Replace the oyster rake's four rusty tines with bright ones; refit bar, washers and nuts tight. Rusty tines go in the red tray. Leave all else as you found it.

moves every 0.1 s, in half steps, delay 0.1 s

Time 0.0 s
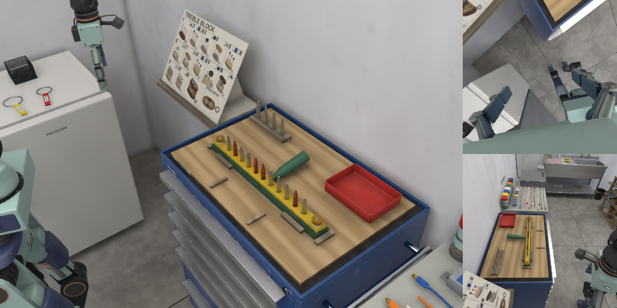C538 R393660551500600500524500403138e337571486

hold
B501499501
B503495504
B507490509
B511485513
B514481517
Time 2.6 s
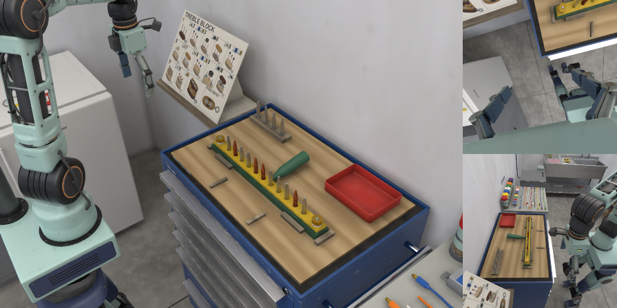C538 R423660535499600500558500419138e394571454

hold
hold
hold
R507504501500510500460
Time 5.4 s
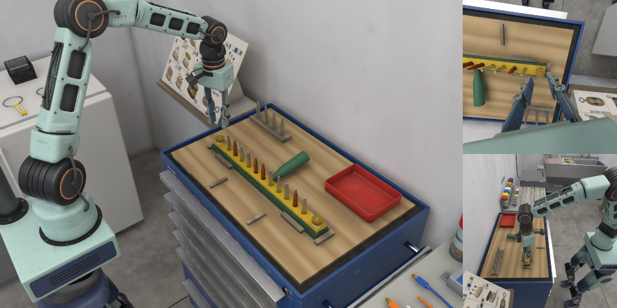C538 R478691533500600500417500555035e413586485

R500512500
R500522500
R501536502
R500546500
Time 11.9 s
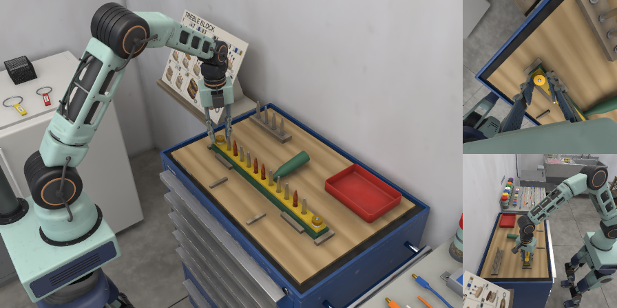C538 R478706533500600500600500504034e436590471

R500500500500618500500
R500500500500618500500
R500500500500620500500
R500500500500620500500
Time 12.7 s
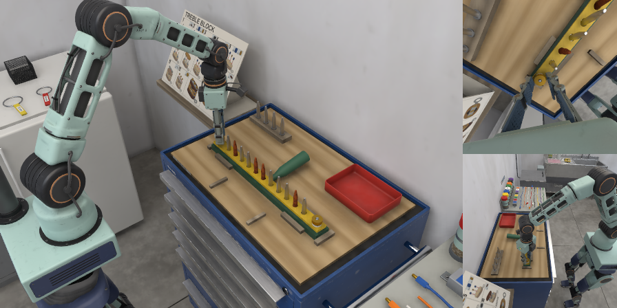C538 R478705533500600500482500402034e426589480

R500500500498618501500
R500500500498620501500
R500500500500620500500
R500500500500620500500
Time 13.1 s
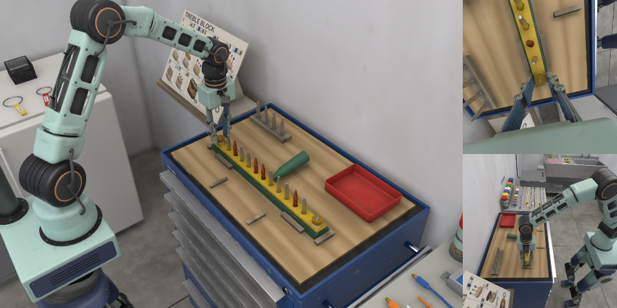C538 R478705533500600500407500462034e420589486

R500500500498610501466
R500502500498570501500
R500502500500526500500
hold
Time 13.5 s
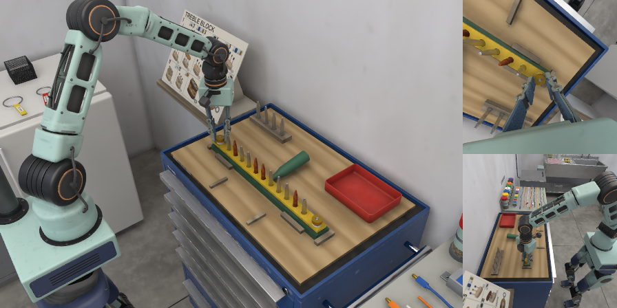C538 R478705533500600500401500515026e418590489

hold
hold
R502500499499490498500
R502500499499450498500
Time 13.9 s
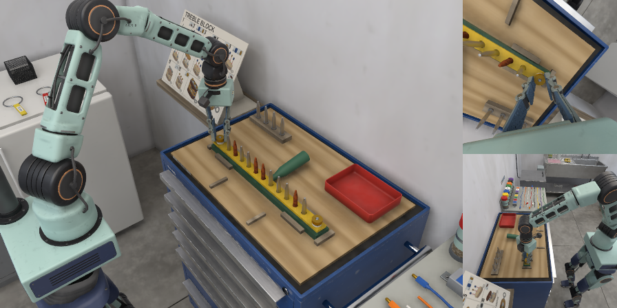C538 R478705533500600500401500512025e418590489

R503500501500406500500
R502500499502384499500
R502498499502380499500
R501498502502380499500e527494470
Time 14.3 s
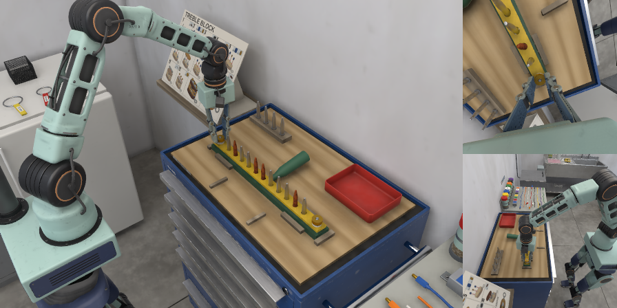C538 R478705533500600500421500439025e422589484

R501498502502380499500
R503498501502378499500
R503498501502380499500
R502498499502380499500
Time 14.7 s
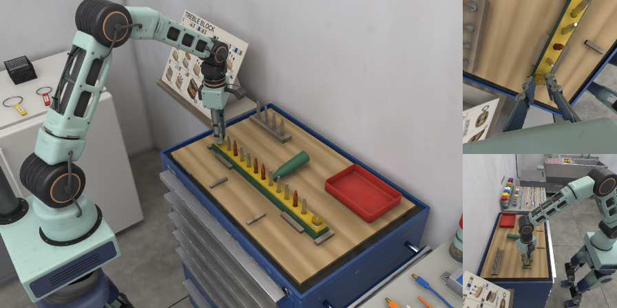C538 R478706533500600500487500401025e426589480

R503498501502380499500
R501498502500380500500
R501498502500380500500
R502498499500380500500
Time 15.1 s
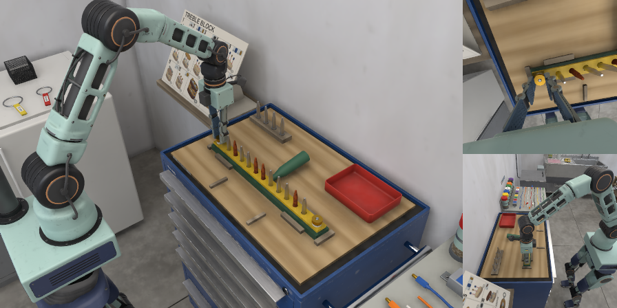C538 R478706533500600500569500428025e431589476

R502498499500380500500
R502498499500380500500
R502498499500382500500
R502498499500382500500
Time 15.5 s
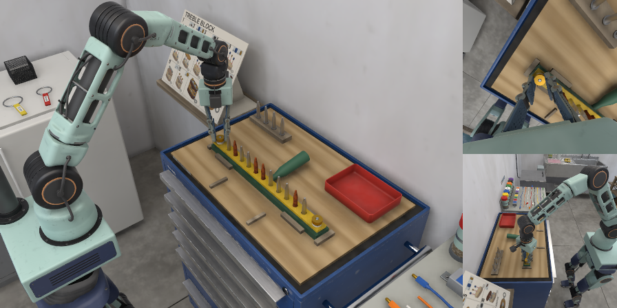C538 R478706533500600500600500510025e435590472

R502498499500380500500
R502498499500380500500
R502498499500380500500
R502498499500382500500e531514473
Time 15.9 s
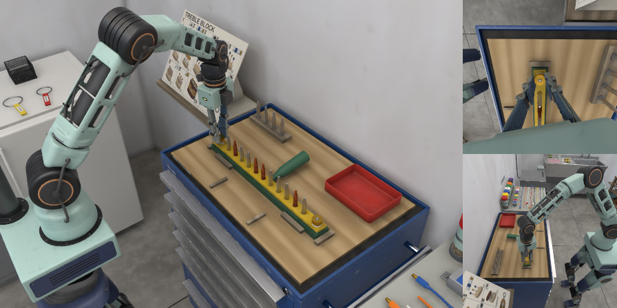C538 R478706533500600500545500589025e442592466

R502498499500380500500
R502498499500380500500
R502498499499388498500
R503498501501430497500
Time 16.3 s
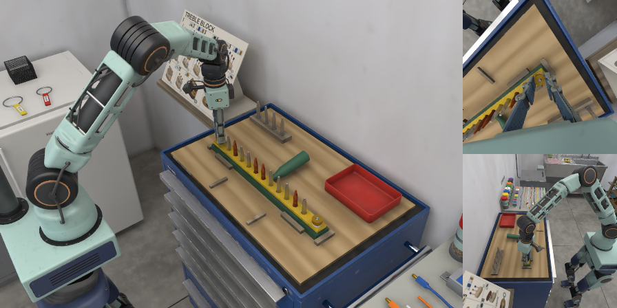C538 R477706533500600500461500592025e449596461

R503498501500474500500
R503498501500496500500
hold
R502498499502502499510
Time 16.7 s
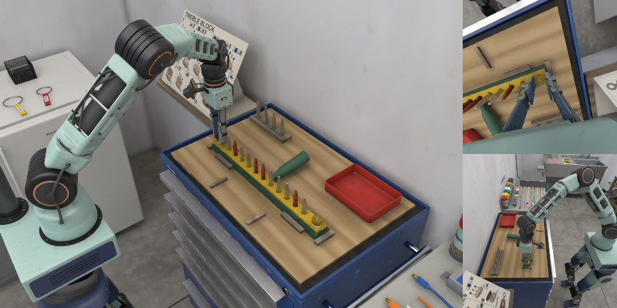C538 R477706533500600500450500587025e449596460

R502498499500502500509
hold
R498502501500500500500
R498500501500508500500
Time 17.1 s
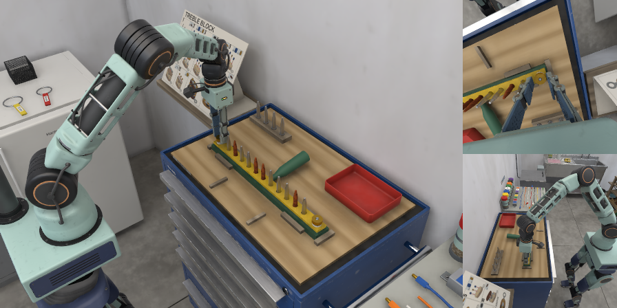C538 R478706533500600500451500587034e449596460

R497500499500550500500
R498502501501594502500
R498500501501614502500
R500498500500618500500
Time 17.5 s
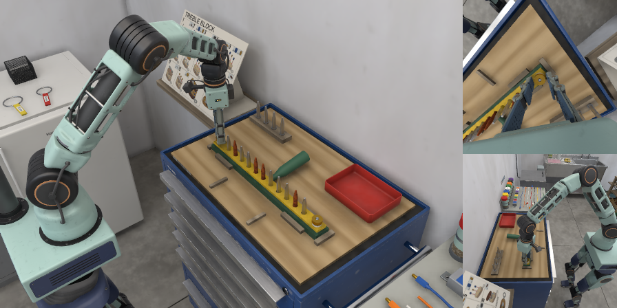C538 R478706534500600500496500600034e447594462

R500500500500620500500
R500500500500620500500
R500500500500618500500
R500500500500620500500
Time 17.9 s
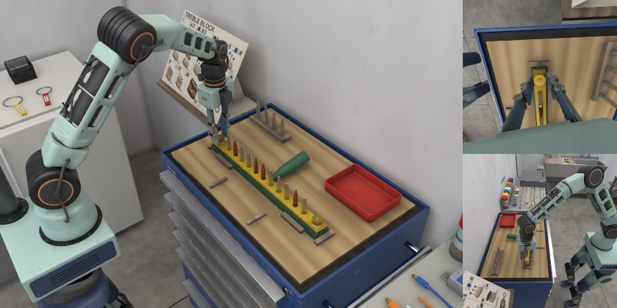C538 R478705533500600500582500557034e439591468

R500500500501620502500
R500500500501620502500
R500500500500618500500
R500500500500620500500
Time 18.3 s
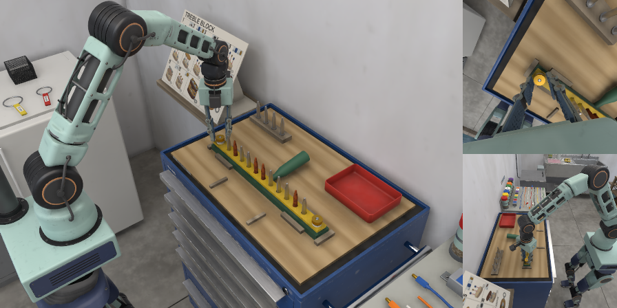C538 R478705533500600500598500482034e435589472

R500500500500620500500
R500500500500620500500
R500500500501620502500
R500500500501618502500
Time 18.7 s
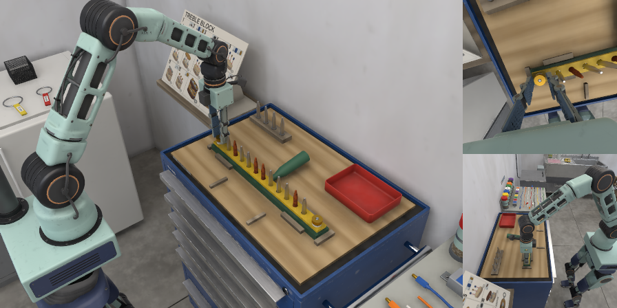C538 R478705533500600500537500407034e429588477

R500500500498618501500
R500500500498618501500
R500500500500620500500
R500500500500620500500
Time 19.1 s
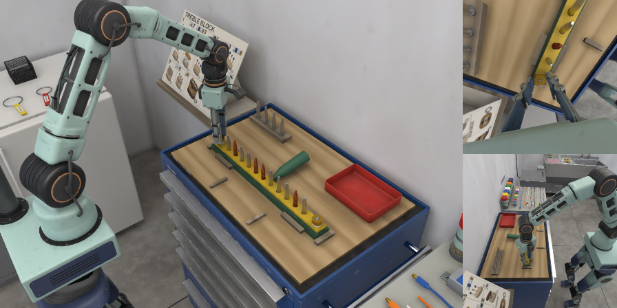C538 R478705533500600500461500408034e425589481

R500500500500618500500
R500500500500618500500e484504517
R500500500498620501500
R500502500498612501466
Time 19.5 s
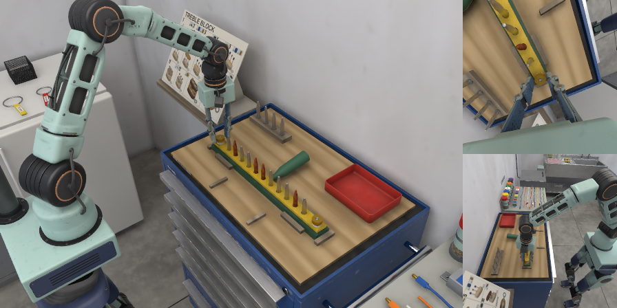C538 R478705533500600500401500484034e420590486

R499502503500570500500
R500500500
hold
hold
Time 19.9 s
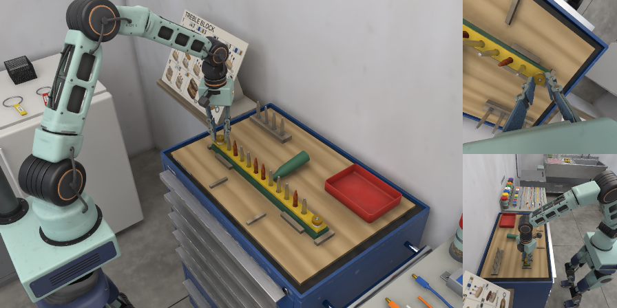C538 R478705534500600500401500515026e418590488

hold
R502498499499492498500
R502498499499450498500
R502498499500406500500
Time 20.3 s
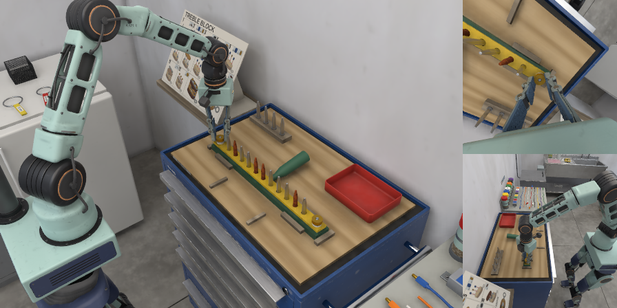C538 R478705533500600500400500508025e418590488

R502498499500386500500
R502498499500380500500
R502498499500380500500
R502498499500378500500
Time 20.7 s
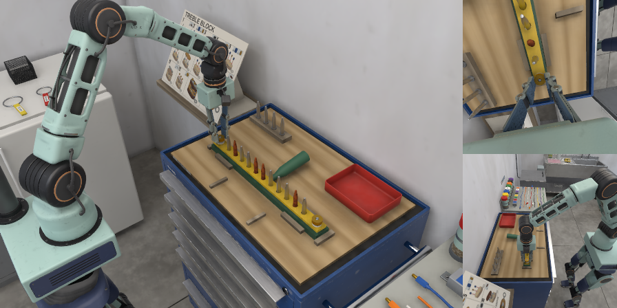C538 R478705533500600500428500430025e422589484

R502498499502380499500
R502498499502380499500
R503498501500380500500
R503498501500380500500
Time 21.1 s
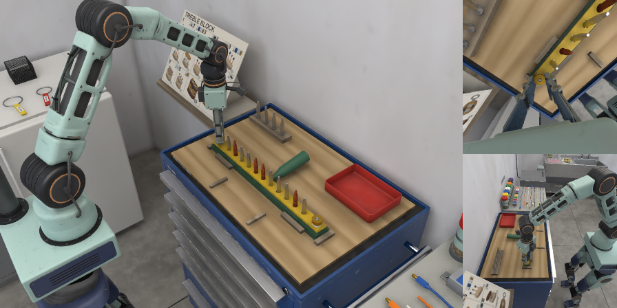C538 R478705533500600500520500402025e428589478

R503498501500380500500
R503498501500382500500
R503498501502380499500
R503498501502380499500
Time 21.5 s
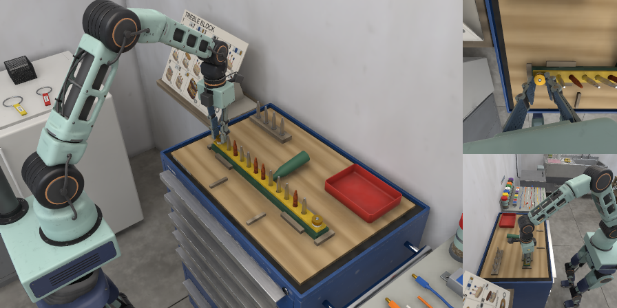C538 R478705533500600500589500455025e432589474

R501498502500380500500e529506474
R501498502500380500500
R501498502502380499500
R501498502502380499500
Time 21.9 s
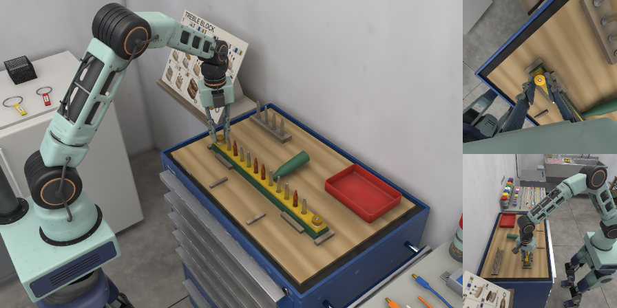C538 R478706533500600500595500531025e437590470

R501498502500380500500
R501500502500382500500
R500500500502382499500
R500500500502380499500
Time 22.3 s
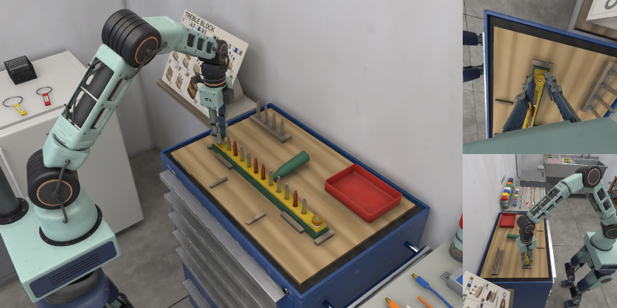C538 R478706533500600500524500597025e444593464

R500500500499380498500
R500500500500390500500
R500500500500430500500
R500500500500474500500
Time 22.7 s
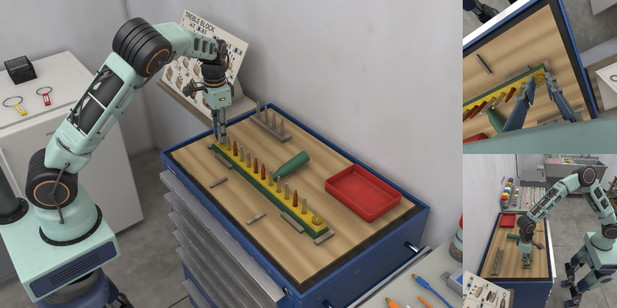C538 R477706534500600500452500588025e449596461

hold
hold
R500500500500502500510
R502500499500502500508
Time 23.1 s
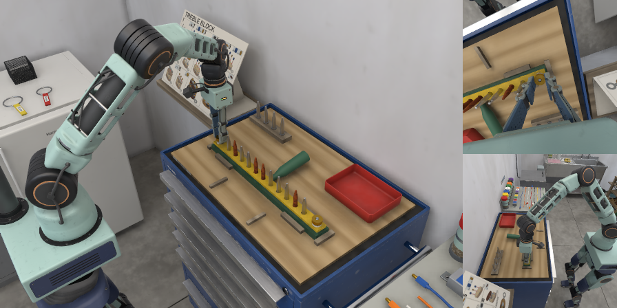C538 R477706534500600500450500587025e449596460

R500500500500500500500
hold
R498500501500508500500
R500500500500550500500
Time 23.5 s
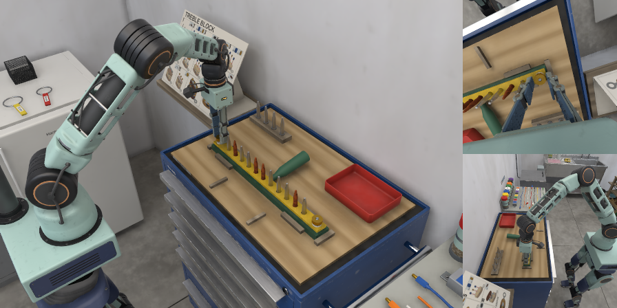C538 R478706533500600500451500587033e449596460

R500500500500594500500
R500500500500616500500
R500498500500620500500
R500500500500620500500
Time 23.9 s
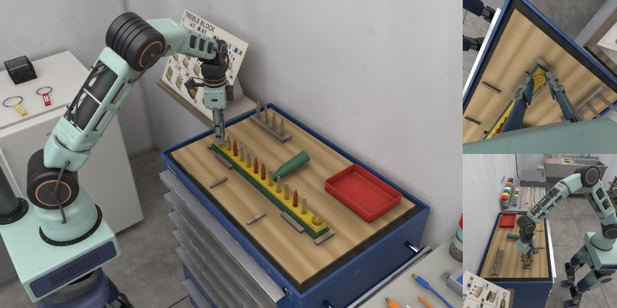C538 R478706533500600500518500598033e445593464

R500500500502618499500
R500500500500618500500
R500498500501620502500
R500500500501620502500
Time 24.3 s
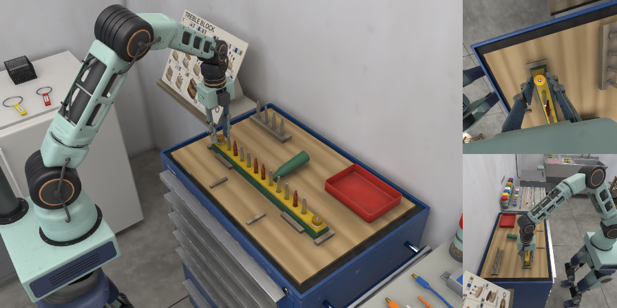C538 R478705533500600500588500548033e439591469

R500500500500620500500
R500500500500620500500
R500500500500620500500
R500500500500618500500
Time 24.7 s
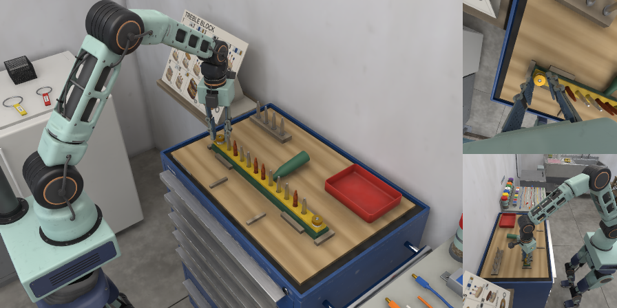C538 R478705533500600500587500451033e432589474

R500500500500620500500
R500500500501618502500e486500516
R500500500501620502500
R500500500500620500500
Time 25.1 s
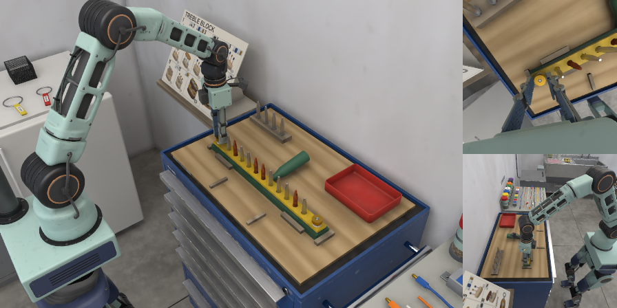C538 R478705533500600500528501404033e429588477

R498500501498620501500
R498500501498620501500
R500502500500620500500
R500500500500620500500
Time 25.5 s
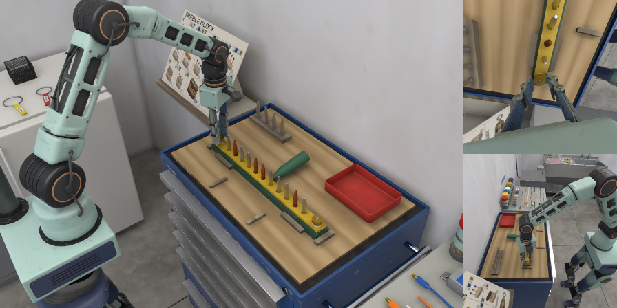C538 R478705533500600500442500419033e424589482

R500500500500620500500
R500500500500618500500
R500502500498610501467
R500500500498570501500
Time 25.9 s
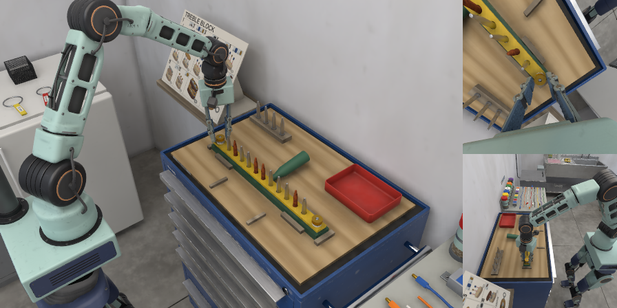C538 R478705533500600500400500504033e418590488

hold
hold
hold
hold
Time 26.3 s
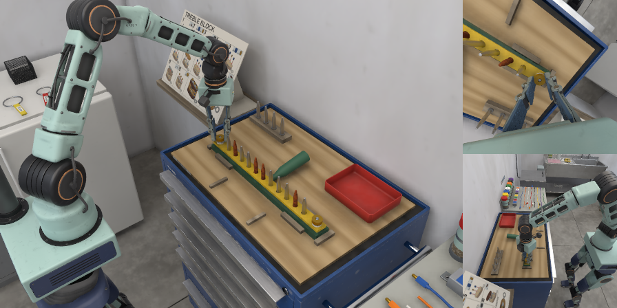C538 R478705533500600500401500515026e418590488

R502500499502492499500
R502500499502452499500
R502500499499406498500
R500500500499384498500
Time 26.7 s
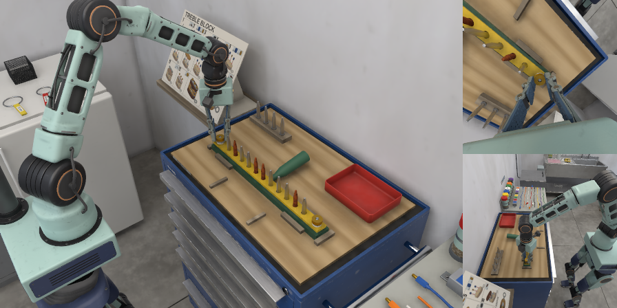C538 R478705533500600500400500490026e419590487

R500500500502380499500
R501500502502380499500
R501500502500380500500
R501500502500382500500
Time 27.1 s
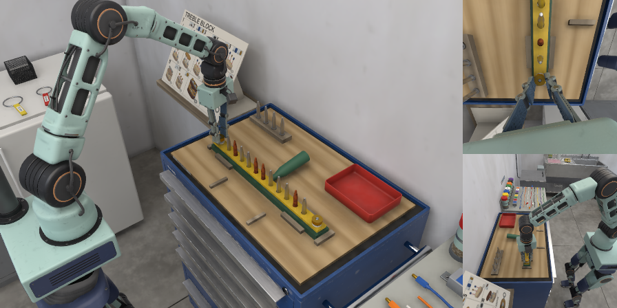C538 R478705533500600500455500411025e424589482

R500500500502380499500
R500500500500380500500
R501500502500380500500
R500500500500380500500
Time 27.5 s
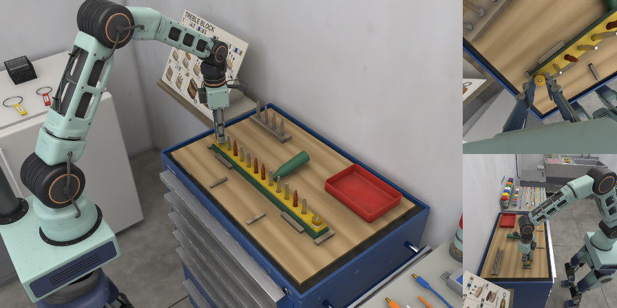C538 R478705533500600500531500405025e427589479

R500500500500380500500e529504474
R500500500500380500500
R500500500500380500500
R500500500500380500500
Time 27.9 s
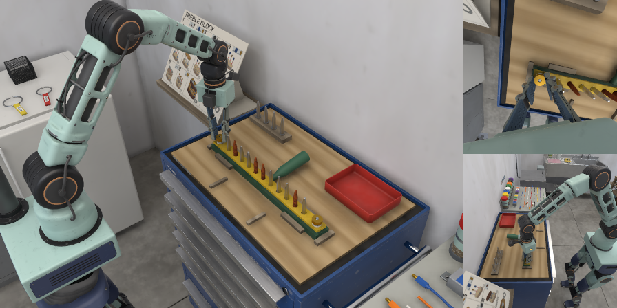C538 R478705533500600500597500476025e434589472

R500500500500380500500
R500500500500382500500
R502500499500380500500
R502500499499380498500
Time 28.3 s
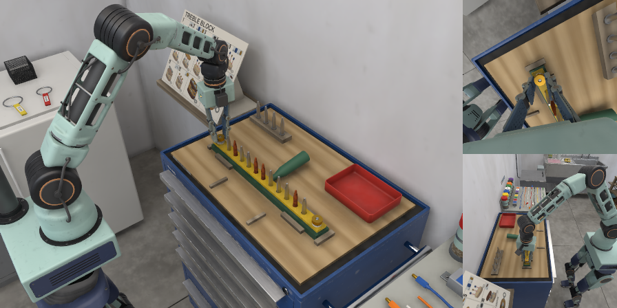C538 R478706533500600500586500551025e438591469

R502500499499382498500
R502500499500380500500
R502500499500380500500
R503500501499382498500
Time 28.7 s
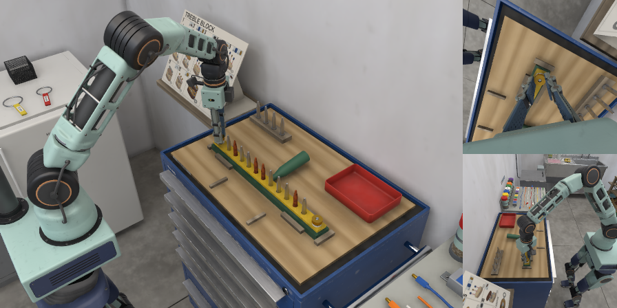C538 R477706533500600500513500599025e444593464

R503500501500388500500
R503500501500430500500
hold
hold
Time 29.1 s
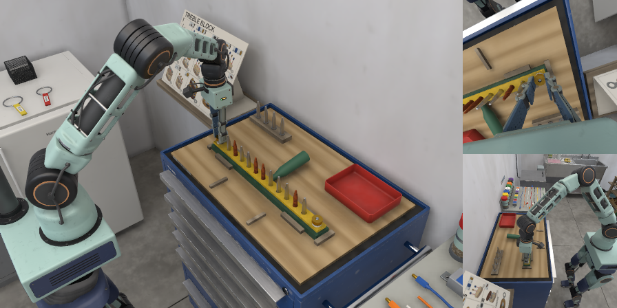C538 R477706533500600500450500587025e449596460

hold
R503500501502500499510
R503500501502500499508
R503500501500502500500
hold
